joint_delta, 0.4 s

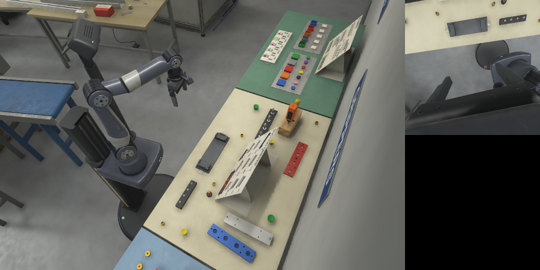R joints -50 8 75 0 98 50, 287 276 437, 0 0 -100, 0 -100 0, 105. Torso joints 577. Base. Camera 787 -514 1356, -27 53 -81, 93 35 -9

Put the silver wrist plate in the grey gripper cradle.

R651513462498520354478 B500500500
